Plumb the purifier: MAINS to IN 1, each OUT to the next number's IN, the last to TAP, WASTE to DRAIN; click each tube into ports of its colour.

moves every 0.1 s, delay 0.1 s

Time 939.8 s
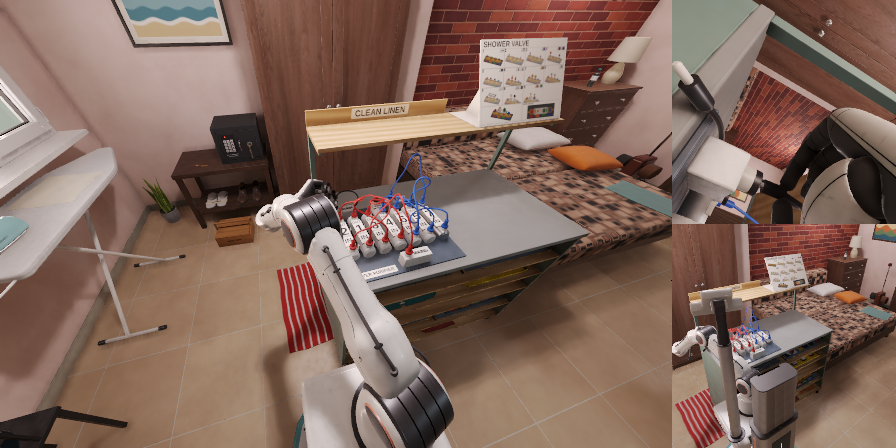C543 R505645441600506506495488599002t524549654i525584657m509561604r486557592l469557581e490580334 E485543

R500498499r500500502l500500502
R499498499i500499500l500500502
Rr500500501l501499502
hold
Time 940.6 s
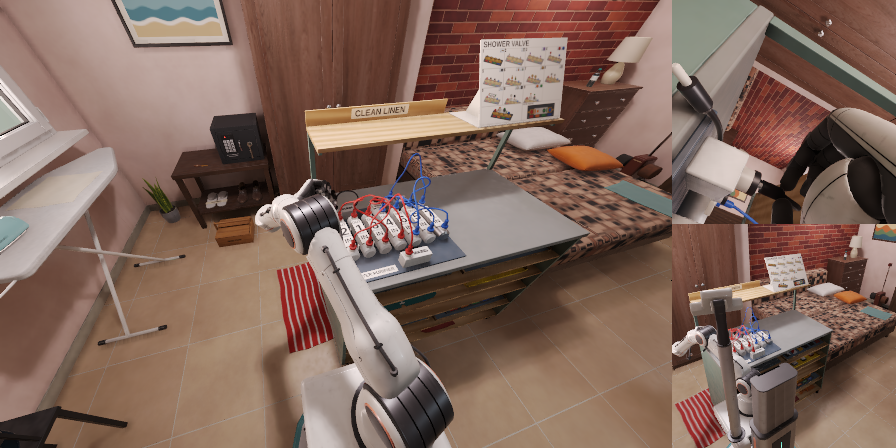C543 R504645441600506506495488599000t524550654i525582657m509562605r486557594l470556584e490580333 E485543

Rt500498500i501494500
R501500500t500501499i500498498r500500499
Rt501504498i501496497m500500496r500501496l500500497
Rt501508496i501495496m500499495r500500496l501500496
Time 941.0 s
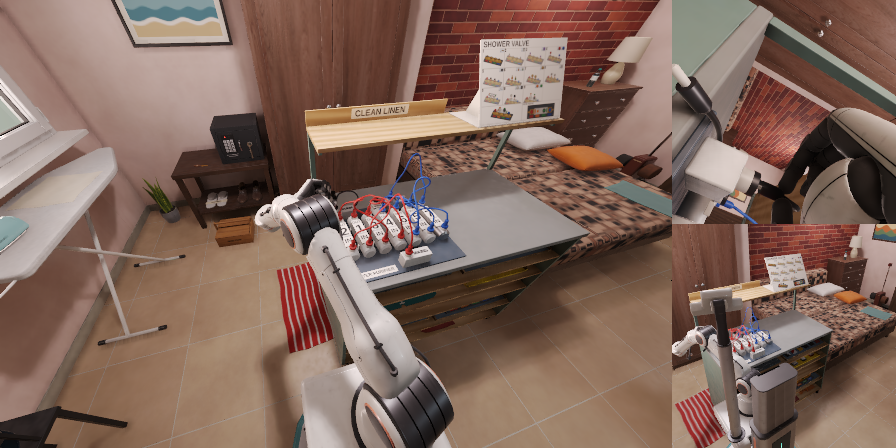C543 R504645441600506506495488599000t524551655i526579656m509562605r486557593l470556583e490580334 E485543

Rm500500495r500500496l501501496
Rm500500495r500500496l501501496
Rt502506498m500500496r500500496
Rm500500496r500501496l500501497
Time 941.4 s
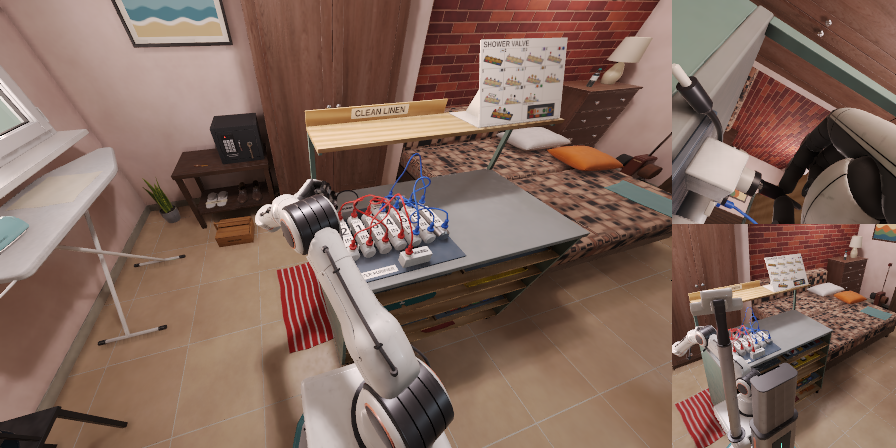C543 R504645441600506506495488599000t524552654i526579656m509562598r486557587l470557578e490580334 E485543

Rm500500496r500501496l500501497
hold
Rt502510496i501491496m500500496r500501497l500501497
R501503498t504519491i504482490m500501498r499502498l500501499
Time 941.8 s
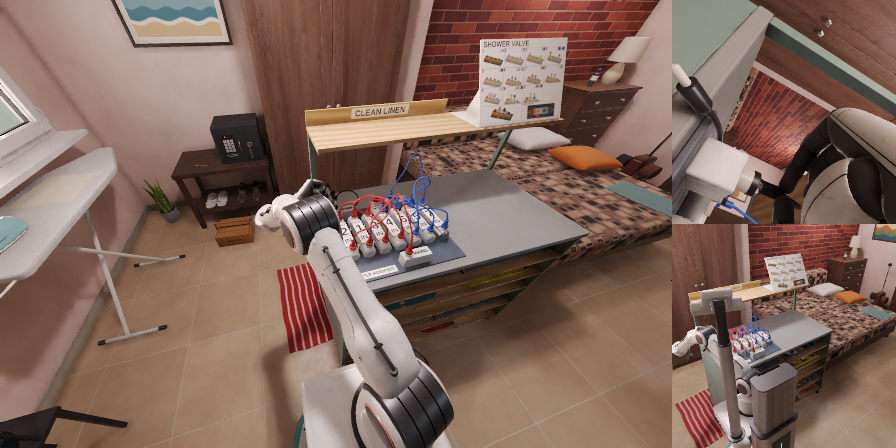C543 R504645441600506506495488599000t524553654i526579656m509562593r486558583l469558575e490580334 E485543

R501507498t505529483i506473481m500501498
R501512498t506529482i507472480m500501498r499502498l500500499
R502517498t506529482m500501498
R502520498i506472481r500501498l500501498
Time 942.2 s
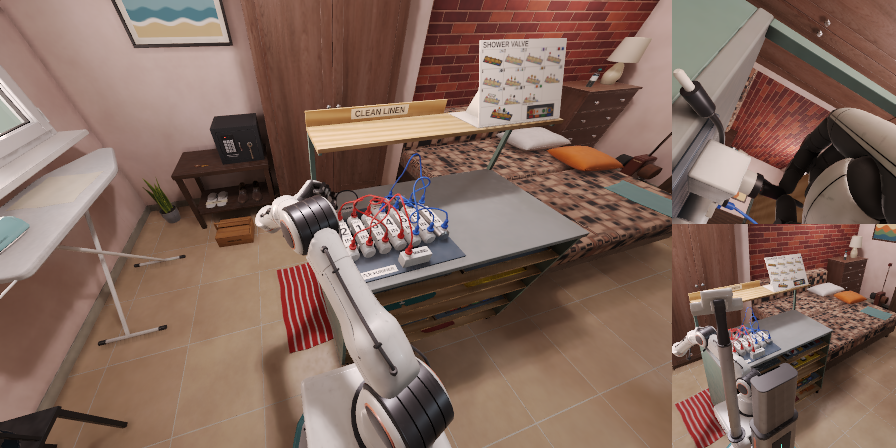C543 R504646442600507506495486599000t521555654i526578656m509563590r485560581l469559573e489581335 E485543

R503523497t508529482i506471481
R503524497498501499500m500500499r500501499
R504522497
R504517498t515530482i507469479
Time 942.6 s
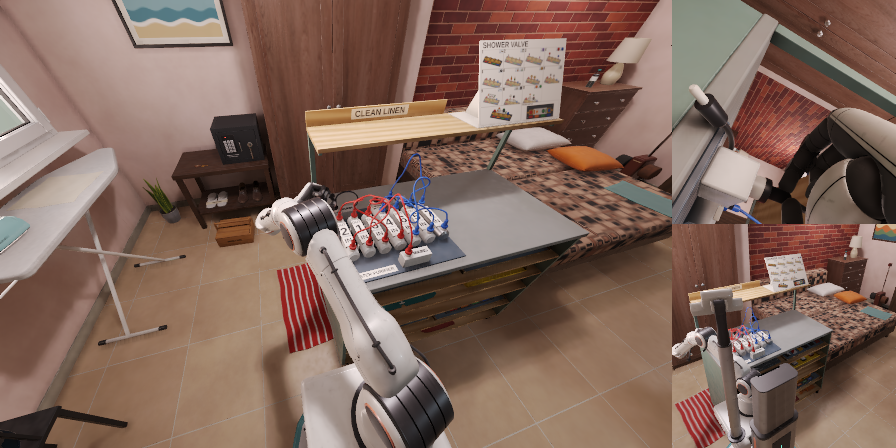C543 R503649442600507506495486599000t514556654i526579657m509564589r486561580l468560572e489583336 E485543

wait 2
R504514498
R504510498
R504504498
R504500498
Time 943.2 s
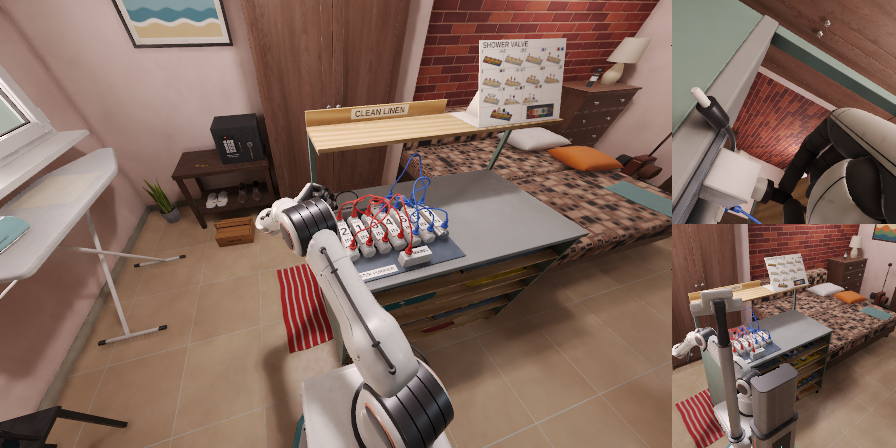C543 R503649442600508506495486599000t512556654i526578657m509564589r486561580l468560572e489583335 E485543

R504497498
R504497498
R504497498
hold
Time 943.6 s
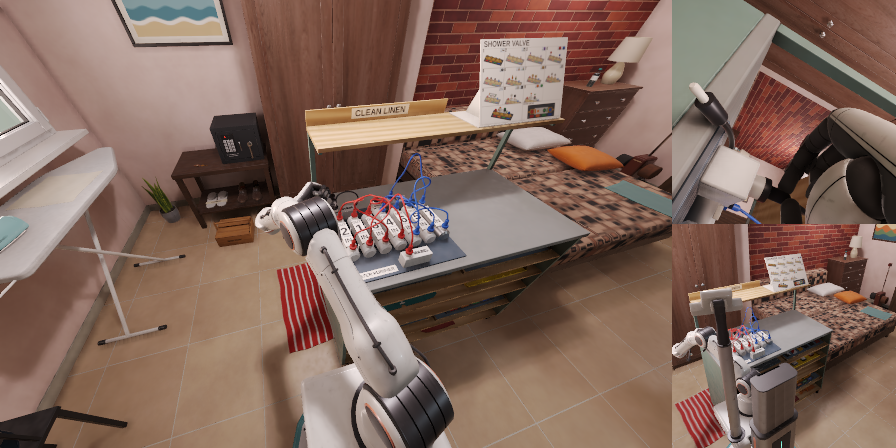C543 R504648441600507505495488599000t515555654i526578657m509564589r486561580l468560572e489582334 E485543

hold
R501499499500500500500
hold
hold
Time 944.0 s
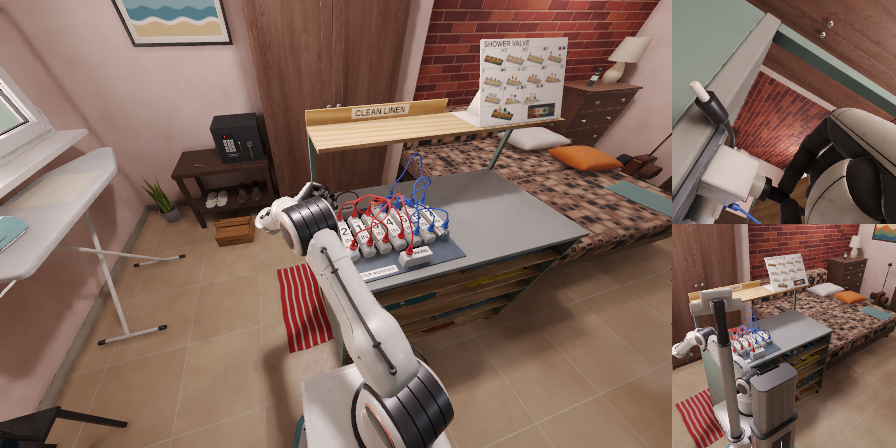C543 R503648441600507505496488599000t515554654i526578657m509564589r486561580l468560572e489582334 E485543

hold
R501499499
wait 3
Rt514532480
Rt513527484i506474482m500500502r500500501l501499501
Rt510510494i502491492m500499508r500499502l501499502
Rt507492499i499509498m499501511r500498507l502495507
Rt508486502i498515500m499499512r500497511l501498507
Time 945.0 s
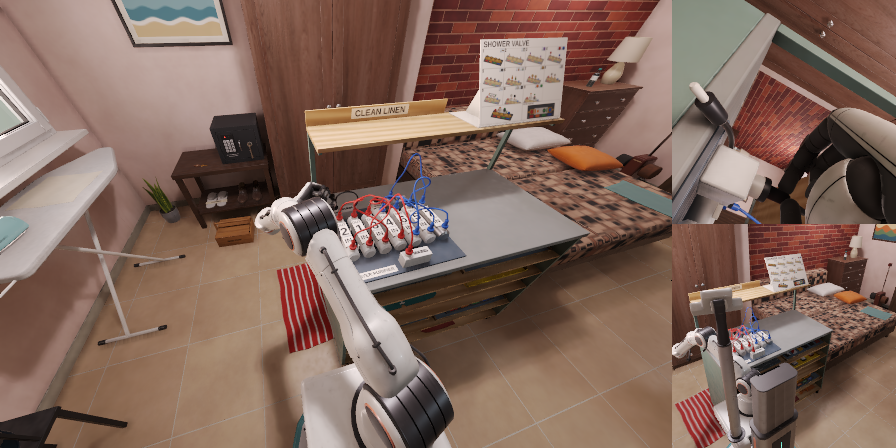C543 R503648441600506505495488599000t516553654i526578656m509563594r486560581l469559574e489582334 E485543

Rt507485502i498517501l500499505
Rt504490501i499509501m500499505r500499507l500500502
Rt501498499i499502500r500500503l500500502
Rr500500502l501500502
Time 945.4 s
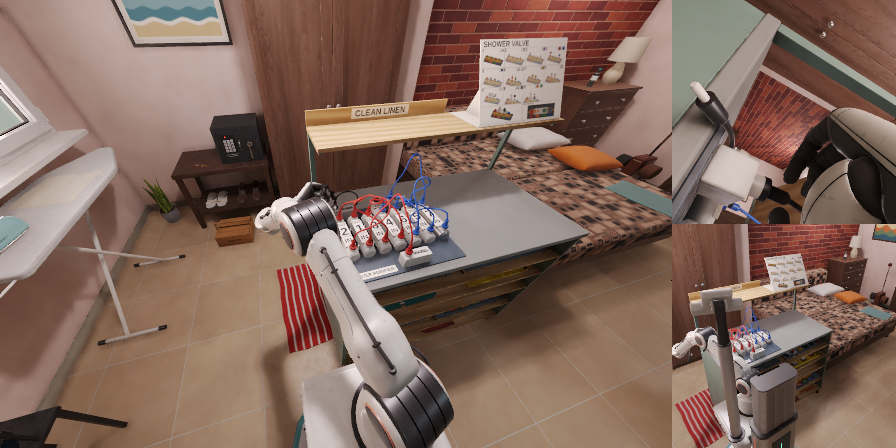C543 R503648441600506505495488599018t525539655i524595656m509562604r486557593l469556580e489582334 E485543

R497499499m500500501l501500502
R492498498i500499500l501500502
R483497498l500500502
R476495498i500499500
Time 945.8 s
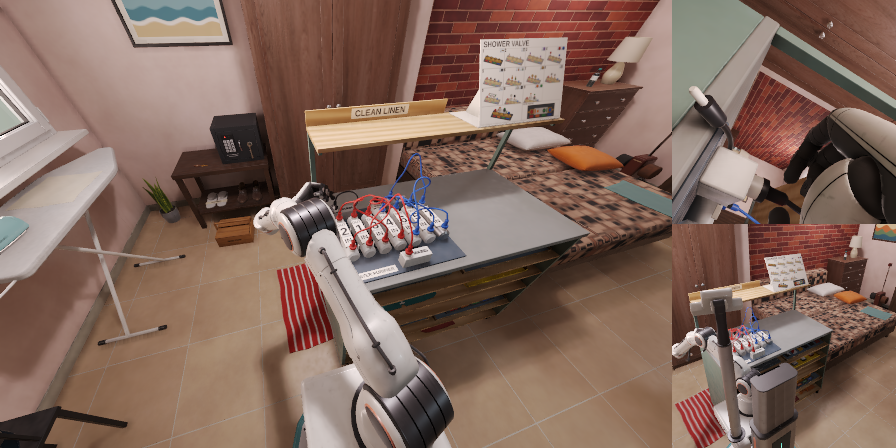C543 R501648441600506505495488599017t524540654i524594656m509562605r486557594l470556583e487583334 E485543

R474496498499499502500l500499501
R477499498497498507500
R481500499495497510500
R483499500495496512500
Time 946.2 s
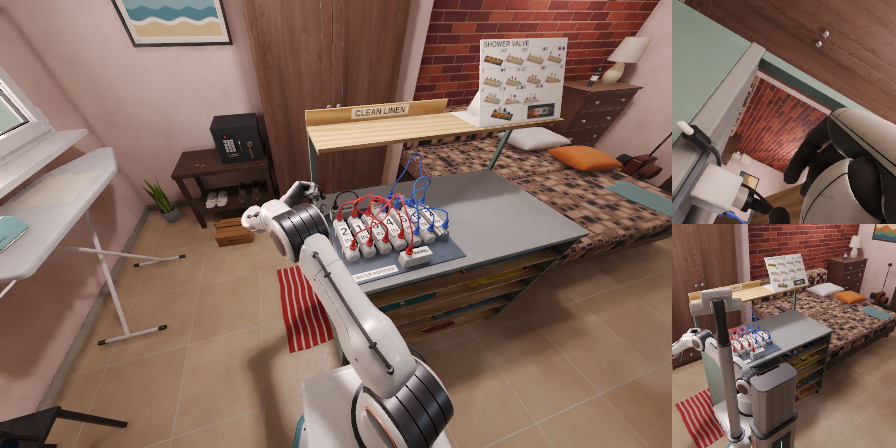C543 R491648440599511506495490599016t524540654i524594657m509562605r486557594l469555584e484585332 E485543

R483500500495495513500
R484500500495495513500
R486501499495496512500
R489500500496497510500
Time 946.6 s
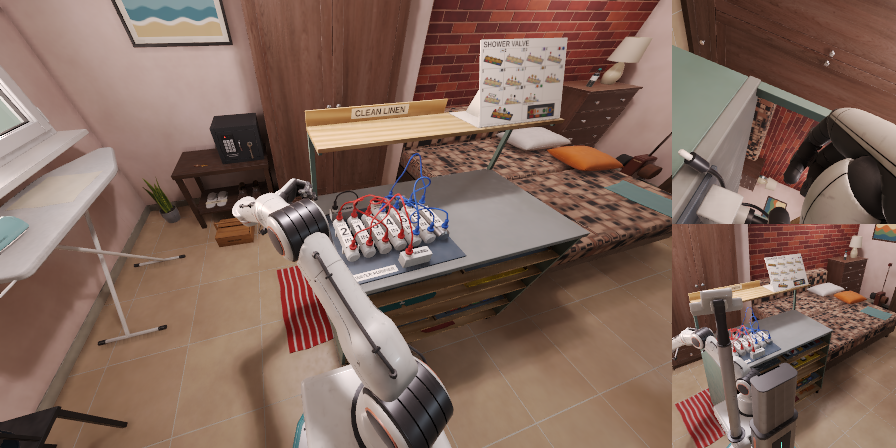C543 R482649441595530511489497599016t524540654i524594657m509562605r486557594l469555584e485578328 E485543

R493499500497498506500
R498499500499499503500
hold
R502499499
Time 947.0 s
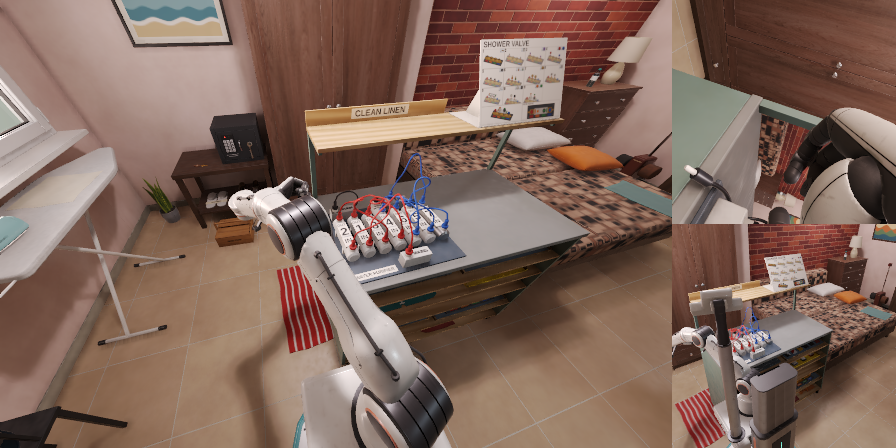C543 R479650441592537512487500599016t524540654i524594657m509562605r486557594l469555584e485576328 E485543

hold
R501500499499500503500
R502503499497500506500t500503499i500497499m500500499r500500499l501500499
R504504499496500509500t500502500i500497500m500500501r500499500l501500500
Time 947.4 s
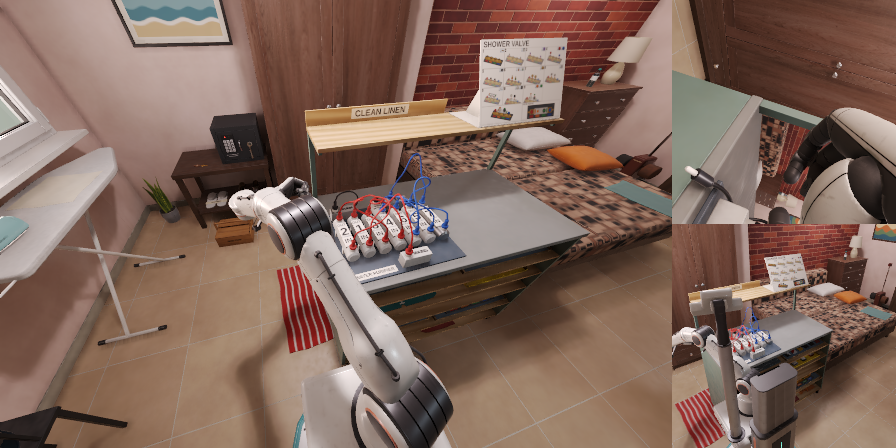C543 R479651441591540512487501599016t524540654i524594657m509562605r486557594l469555584e486575327 E485543

R504505499496499510500i500498499m500500499
R504507499494499513500t500505499i501495498m500500497r500500497l500501498
R504509499491499519500t500499500i500499500m500500501r500501500l500500501
R506509499489499524500t500502499i500496499m500500499r500501499l500500499
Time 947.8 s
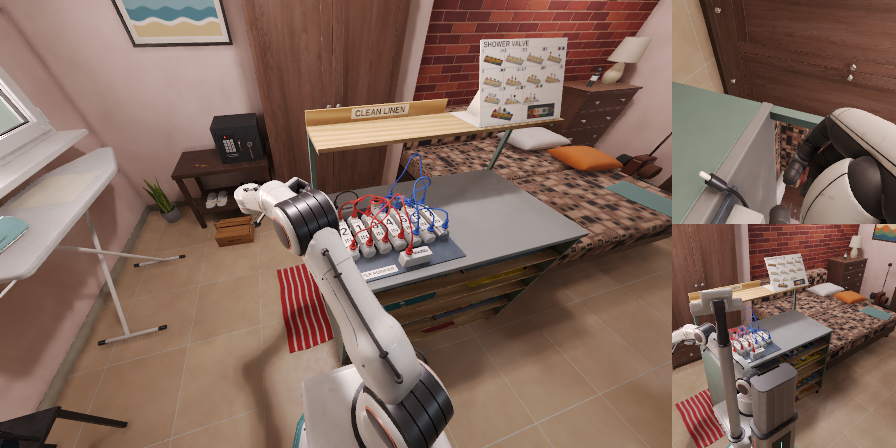C543 R480655440583555508485507599010t524544654i525590655m509562603r486557592l470556583e492570326 E485543

R506508499489498526500t500499501i500500501m500500502r500500502l500500502
R506509499489498526500t500503499i500497499m500501500r500500499l501500500
R506510499489499526500t500499501i500501501m500500502r500500501l501500501
R507510499490499525500t500500501
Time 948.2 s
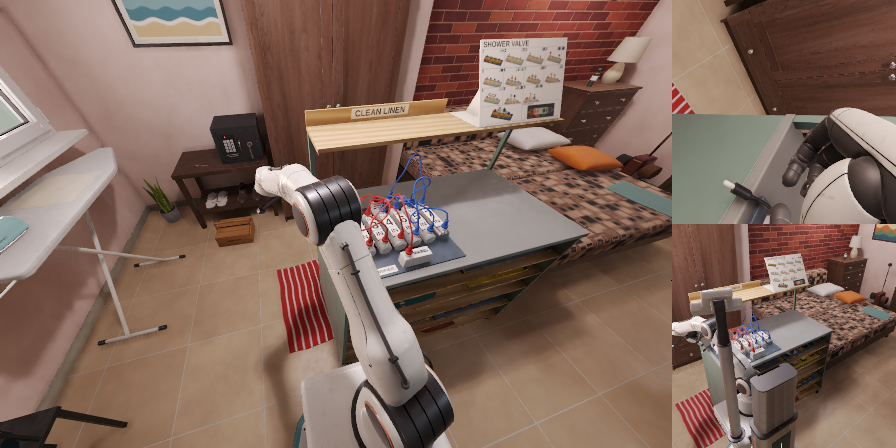C543 R480661439559581498479518596009t524544654i525588656m509562604r486557593l470555584e503562326 E485543

R507510499492499522500t500499501m500500501
R507510499494500515500
R506511499
R504509498
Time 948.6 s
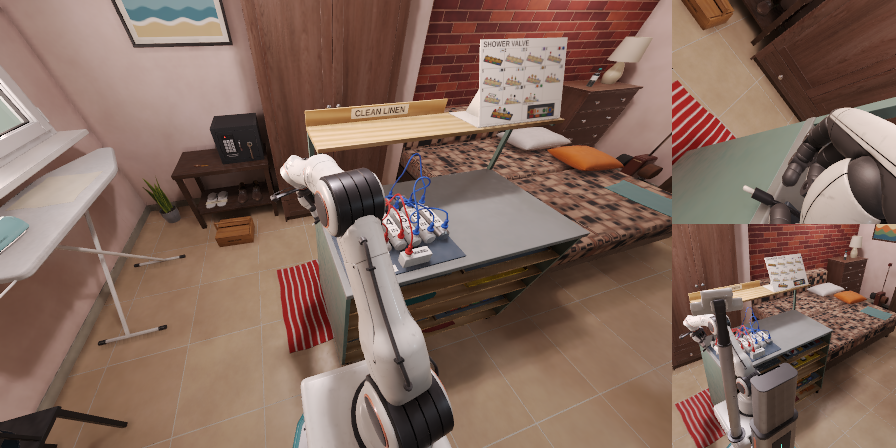C543 R481666439537592489473522594010t524544655i525590656m509561605r486557594l470555585e508561327 E485543

R503504498
hold
hold
R500500500
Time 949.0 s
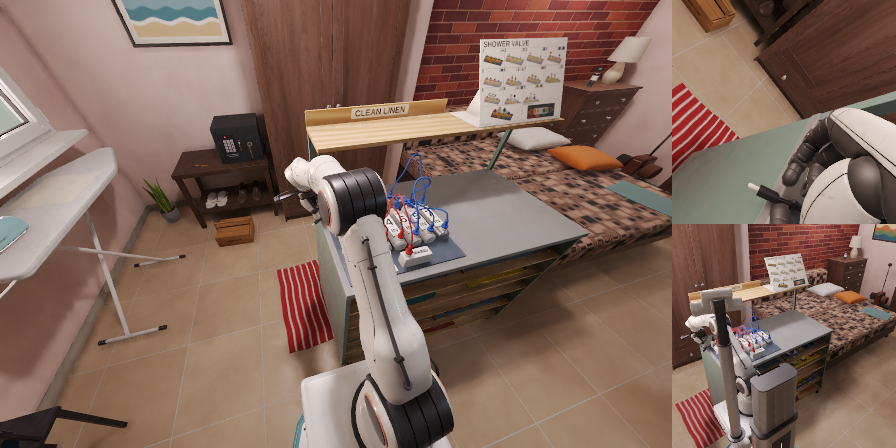C543 R482669438536593488473522594010t524544655i525590656m509561605r486557594l470555585e509561327 E485543

R501504502500500501500
R501509504
R503512504500500501500
R503512502
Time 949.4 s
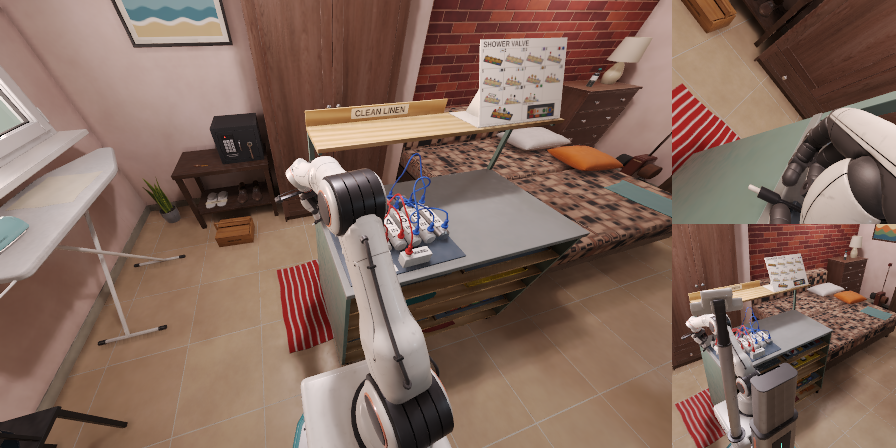C543 R482672440535593488473522594011t524544655i525590656m509561605r486557594l470555585e509563329 E485543

R504510500
R505509498
R504507498
R503505499
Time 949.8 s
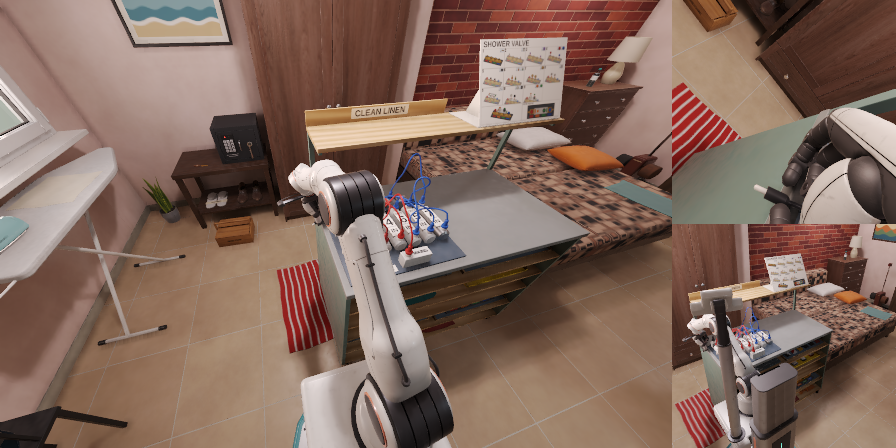C543 R483676440535593488473522594011t524544655i525590656m509561605r486557594l470555585e509564330 E485543

R502503499
hold
hold
hold
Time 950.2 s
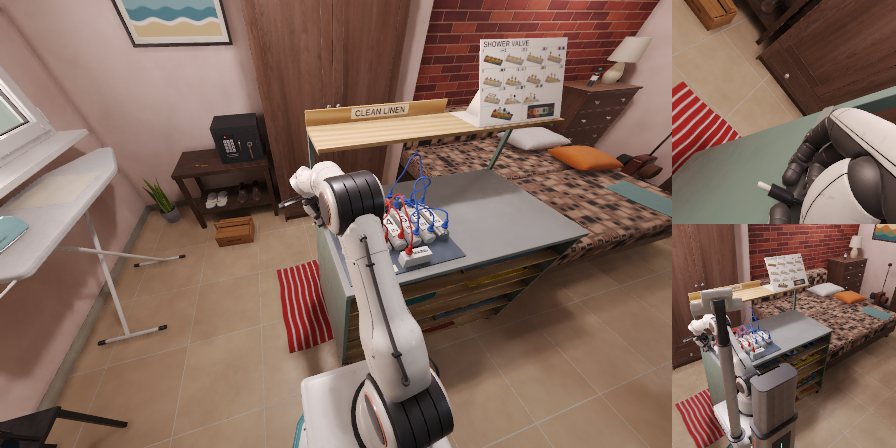C543 R484678440535593488473522594010t525544655i525590656m509561605r486557594l470555585e509564331 E485543

Rt500505500i500495500
hold
Rt500505500
Ri501495500
Rt500502500i501495500
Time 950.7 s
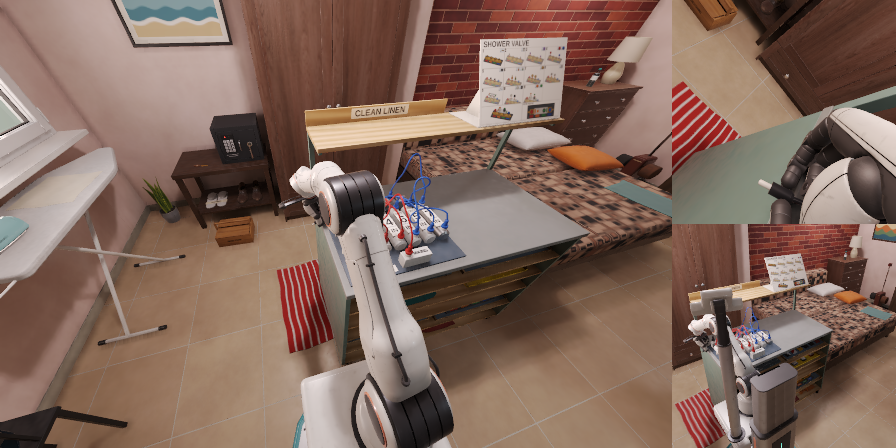C543 R484678440535593488473522594003t525549655i525585657m509561605r486557594l470555585e509564331 E485543

Rt500502500i501495500
Rt500499499i500499499
Rt500503498i500496498m500500498r500500498l500500499
Rt500507497i501493496m500499495r500500496l500500496
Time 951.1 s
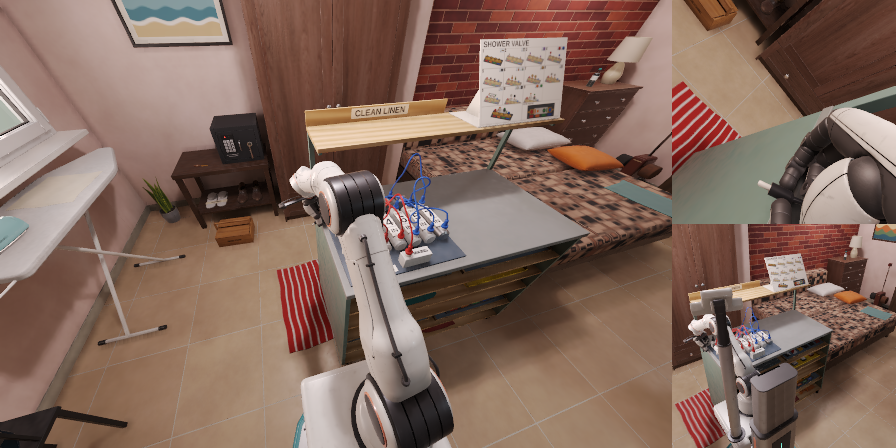C543 R484678440535593488473522594001t525549654i526582657m509561605r486557594l470555585e509564331 E485543

Rt500508497i501493496r500500496l501500496
Rt500504498i500497498m500500495r500500496l501501496
Rt500502499i500498499m500500495r500500496l501501496
Rr500500496
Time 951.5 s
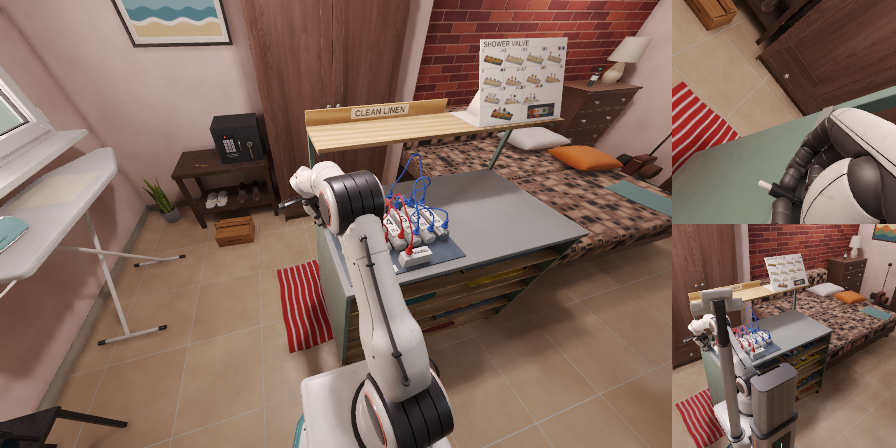C543 R484678440535593488473522594000t525550654i526581656m509561598r486557588l470556579e509564331 E485543

Rm500500496r500501496l500501497
Rt501504499i501496499m500500496r499501496l500501497
R500497499502500500500t501507497i501493497m500501496r499501496l500501497
R498492499505500498500t501511496i502489495r499501497
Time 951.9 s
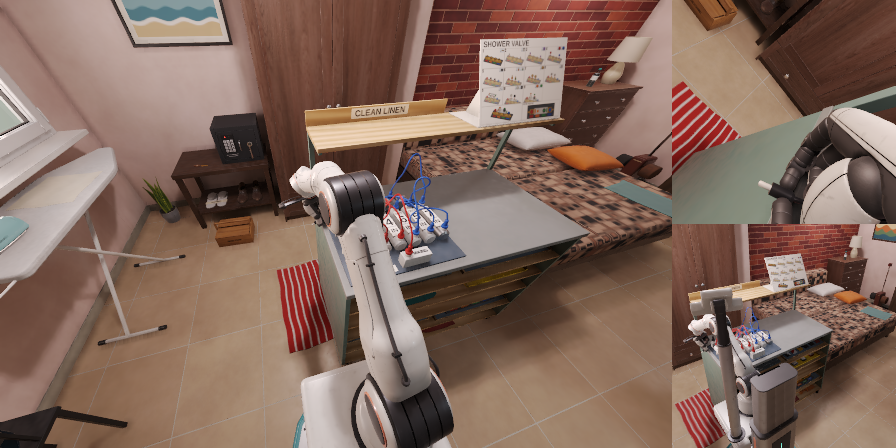C543 R484677440535593489473521594000t525550654i526581656m509561593r486558583l470558575e509564330 E485543

R496487499509500497500m500502498r500502498l500501498
R494484499512500496500t501513495i502488494m500502498r500502498
R493482499513500495500t502515493i503485492m500502498l500501498
R494482499513500494500t503518492i504483491r499502498
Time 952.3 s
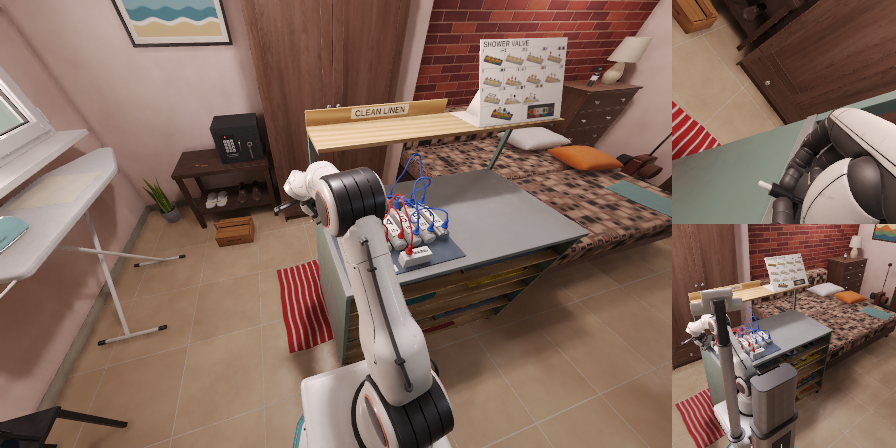C543 R482672440539592502474509596000t524551654i526580656m509563590r486560581l469559573e508560326 E485543

R495481501510500491500t503520490i504481489m500500499
R498481504506502488500t504522489i502479487
R500482507504503486500t505524487i499477485
R501482507503503485500
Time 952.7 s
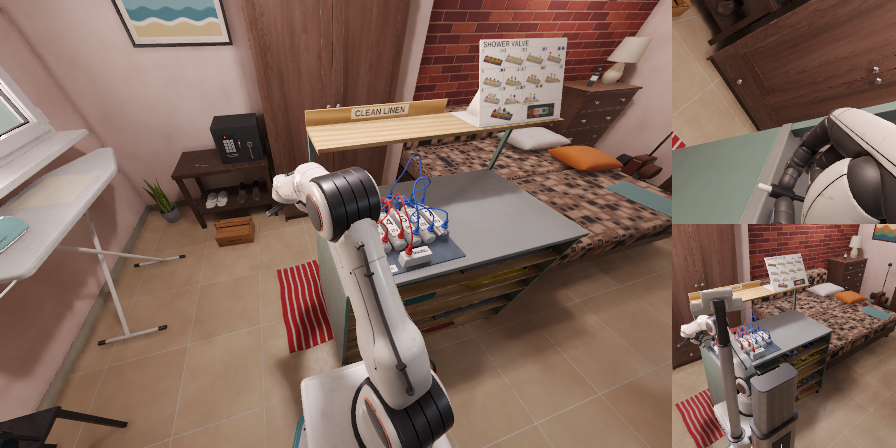C543 R481664443551585513476500597000t523552653i526580656m509564589r485561580l469559572e505558322 E485543

R501481506503503485500
R501481506503503485500
R502482507503504485500
R503483507503504485500
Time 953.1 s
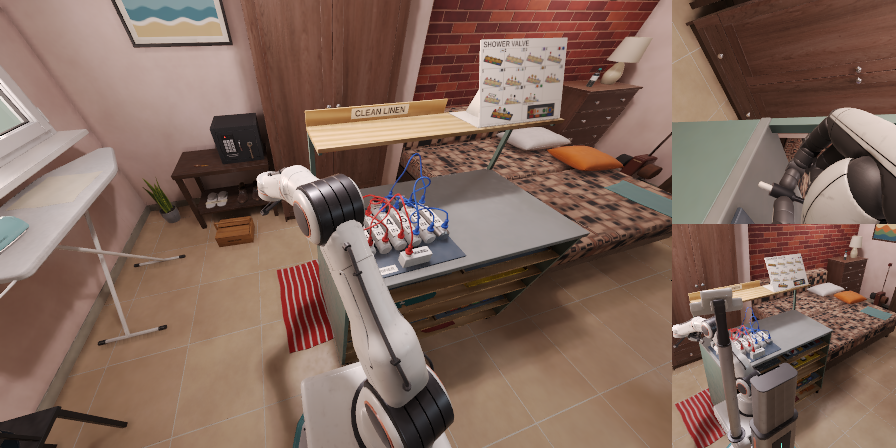C543 R482654446570570513481500598000t524552653i526580656m509564589r485561579l469559572e498564325 E485543

R509484509502503486500
R517487513501503489500
R523489516501504491500
R526491516501504491500
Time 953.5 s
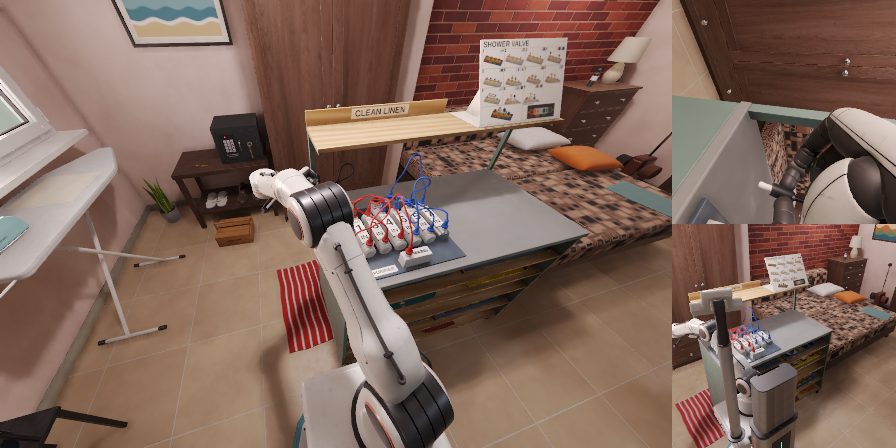C543 R489648452581557511487501599000t524552653i526580656m509564589r485561579l469559572e495570330 E485543

R526491516502503491500
R526491516502503492500
R527492515501503493500
R529494513500504495500t505520490i504480488m500501499r500501499l500501500
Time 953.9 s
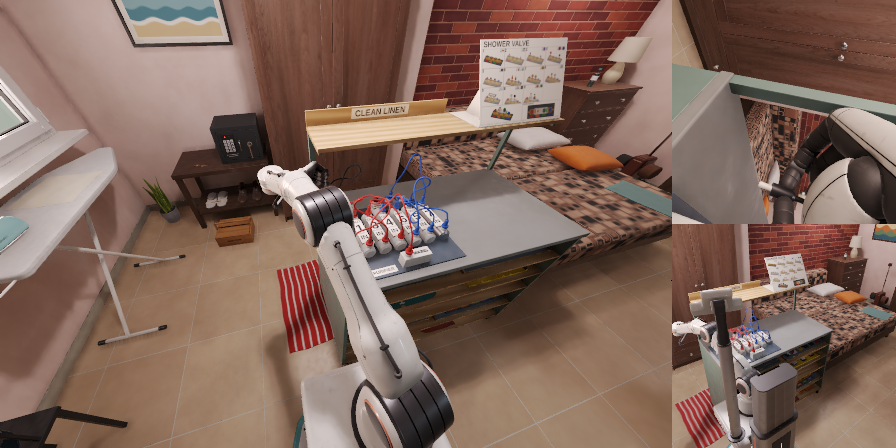C543 R500644459588547507492500600000t524552653i526580656m509564589r485561579l469559572e497576335 E485543

R531496510501504496500t505519491i504481489
R533498508501503498500t504515493i503485492m500501498r500501498l500501499
R533498505500503499500t503514494i502486493m500500499r500500499
R533498501500503499500t503510496i502489495
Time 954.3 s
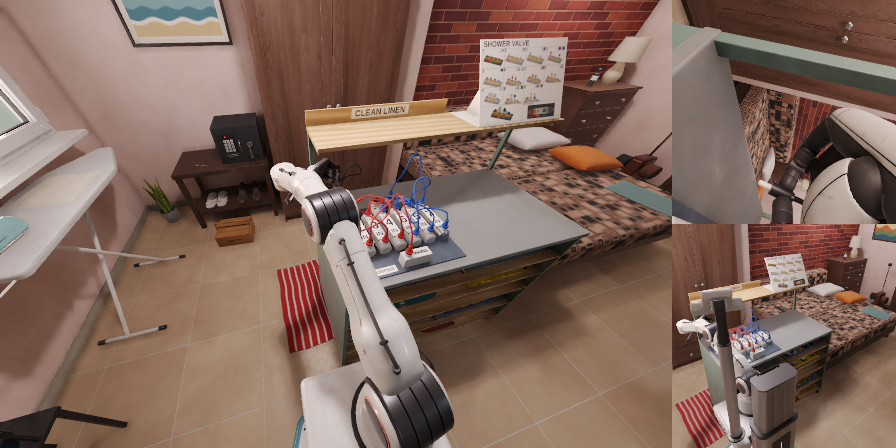C543 R514643462590544502498500600000t525551654i527580656m509565587r486562578l468560571e501578338 E485543

R531500498m500499501l501499501
R528500497501501500500t502511495i502489494
R523499497
R518499498500501500500
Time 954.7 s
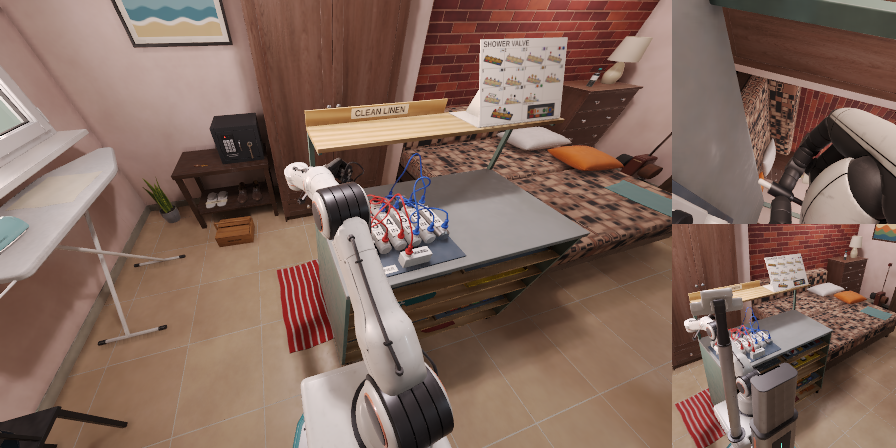C543 R525643462590544500500500600000t526551654i526580657m509564588r486561579l468559572e506574338 E485543

R512500498
R506499499500501500500
hold
hold
